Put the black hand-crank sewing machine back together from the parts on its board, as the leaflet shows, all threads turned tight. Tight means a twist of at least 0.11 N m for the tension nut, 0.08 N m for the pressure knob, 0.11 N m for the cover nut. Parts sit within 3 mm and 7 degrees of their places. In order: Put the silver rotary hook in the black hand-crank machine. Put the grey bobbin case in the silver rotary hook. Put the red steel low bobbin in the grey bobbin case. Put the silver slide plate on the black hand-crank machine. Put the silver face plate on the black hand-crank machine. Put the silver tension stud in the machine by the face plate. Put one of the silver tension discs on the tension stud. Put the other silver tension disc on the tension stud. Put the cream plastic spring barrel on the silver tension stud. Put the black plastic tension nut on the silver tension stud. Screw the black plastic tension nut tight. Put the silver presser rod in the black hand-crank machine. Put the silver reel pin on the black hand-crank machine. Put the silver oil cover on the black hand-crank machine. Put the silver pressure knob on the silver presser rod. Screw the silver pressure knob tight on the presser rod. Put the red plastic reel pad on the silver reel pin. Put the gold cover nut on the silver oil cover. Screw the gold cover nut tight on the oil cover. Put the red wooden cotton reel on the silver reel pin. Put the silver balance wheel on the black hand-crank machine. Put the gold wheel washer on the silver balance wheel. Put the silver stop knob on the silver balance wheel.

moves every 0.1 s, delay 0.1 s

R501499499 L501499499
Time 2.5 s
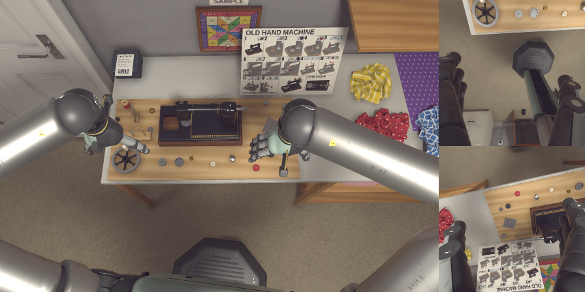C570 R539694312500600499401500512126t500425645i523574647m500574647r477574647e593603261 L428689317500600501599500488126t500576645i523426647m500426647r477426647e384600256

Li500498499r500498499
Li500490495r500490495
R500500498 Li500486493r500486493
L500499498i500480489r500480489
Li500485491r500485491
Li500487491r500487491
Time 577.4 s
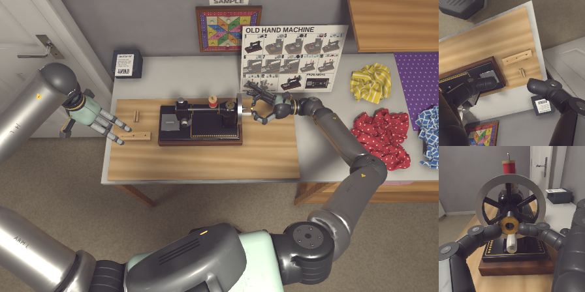C570 R528754379400499497497500600019t500478629i523589640m500515631r477578645e607711303 L403707342500600500408500540038t500529629i523398629m500473631r477397629e380626271

R494500498
R494499498500500501500
R495499499
R496499499
R496499499
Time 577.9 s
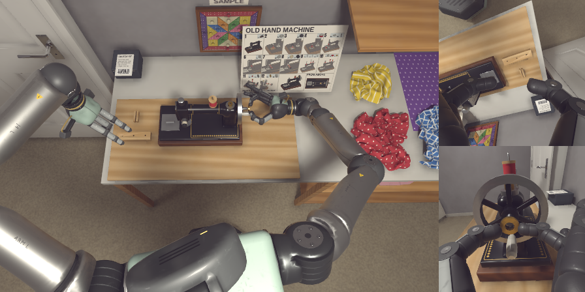C570 R525755379400498497497500600019t500478629i523589640m500515631r477578645e606712304 L403707342500600500408500540038t500529629i523398629m500473631r477397629e380626271

R496499498
R497499498
R498499498
R497499498
R496499499
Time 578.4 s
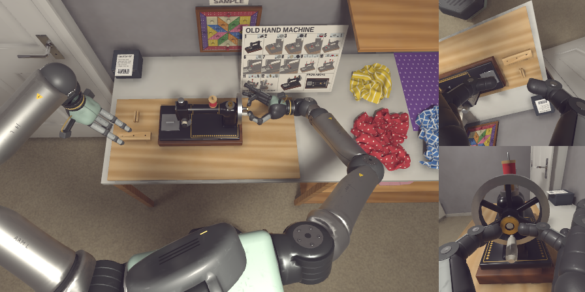C570 R524755378400498497497500600019t500478629i523589640m500515631r477578645e606712304 L403707342500600500408500540038t500529629i523398629m500473631r477397629e380626271

R495499499
R494499499
R494499498
R495498498
R496499499
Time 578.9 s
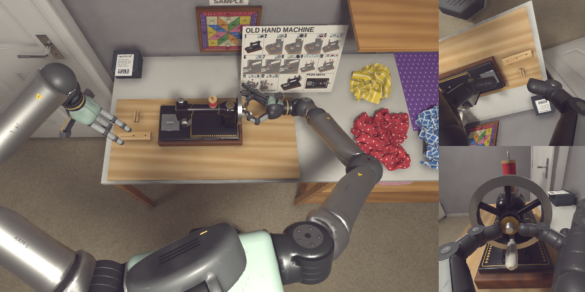C570 R521755378400498497497500600019t500478629i523589640m500515631r477578645e605712304 L403707342500600500408500540038t500529629i523398629m500473631r477397629e380626271

R497499499
R497499499
R497498499
R497498498
R496498498
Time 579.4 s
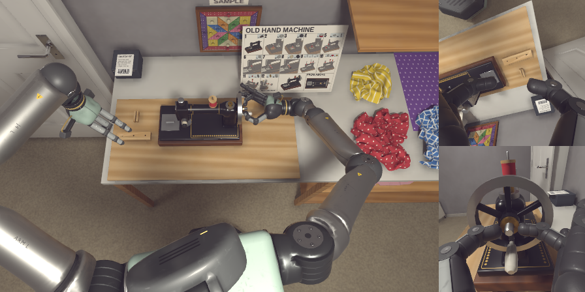C570 R520755378400498497497501600019t500478629i523589640m500515631r477578645e605712304 L403707342500600500408500540038t500529629i523398629m500473631r477397629e380626271

hold
hold
R499499498
hold
hold
hold
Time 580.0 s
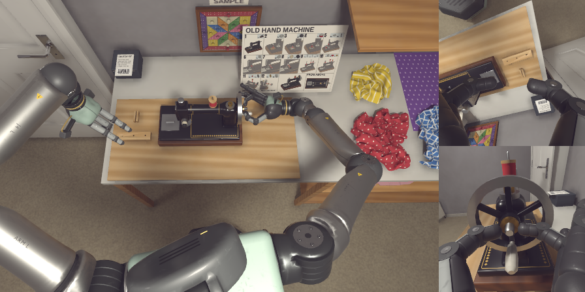C570 R520755378400498497497500600020t500478629i523589640m500516631r477578645e605712304 L403707342500600500408500540038t500529629i523398629m500473631r477397629e380626271

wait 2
Rt500503499m500495497
Rt500501500m500499500
Rt500499500m500501500
hold
Rt500498500m500502500
Rt500498500
Rt500495500m500505500
Rt500495500i500507495m500508500r500512494
Rt500497500i500506496r500514492
Ri500510492r500514492
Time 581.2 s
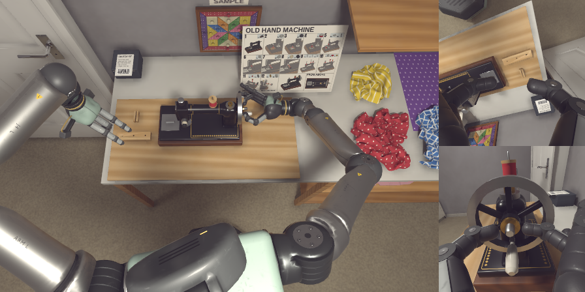C570 R520755378400498497497500600031t500474629i523592638m500522631r477583642e605712304 L402707342500600500408500540038t500529629i523398629m500473631r477397629e380626271

Ri500508493r500513491
Rr500510493
R504499499i500505496r500508493
R512499499r500505496
R519499499t500501500
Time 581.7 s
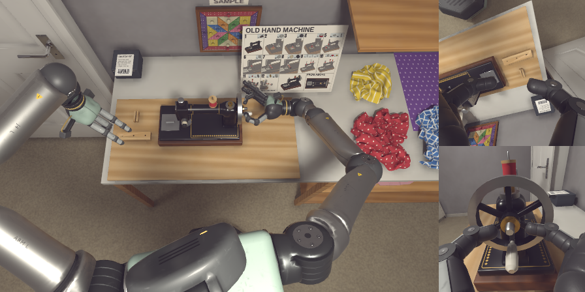C570 R521755378400498497497500600034t500473629i523602630m500525631r477600631e605712304 L402707342500600500408500540038t500529629i523398629m500473631r477397629e380626271

R522499499
R520498499
R518499500
R513499499
R506499499
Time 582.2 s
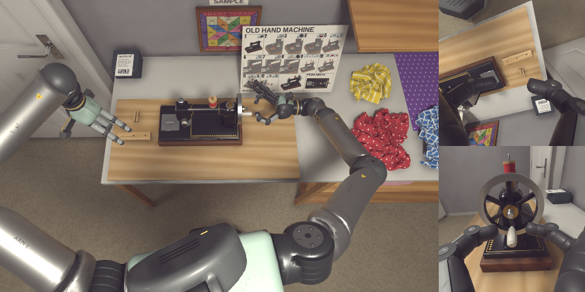C570 R532755379400498497497500600033t500474629i523603629m500525631r477602629e607711303 L403707342500600500408500540038t500529629i523398629m500473631r477397629e380626271

hold
hold
hold
hold
R499498499503500496500t500498500m500501500
R499498499506500491500t500495500m500505500
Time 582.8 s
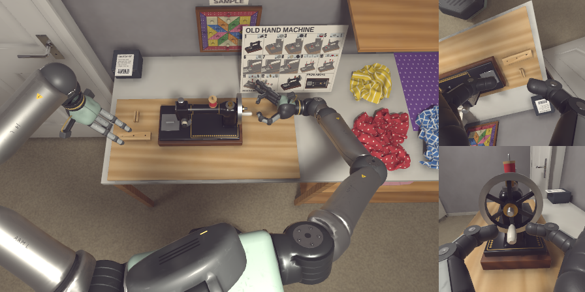C570 R533755379400499497497500600033t500474629i523603629m500525631r477602629e607711302 L403707342500600500408500540038t500529629i523398629m500473631r477397629e380626271

R501498499509500487500t500494500
R502499499510499484500
R505500500511498482500
R508502500512497480500t500499500
R512504499511496479500
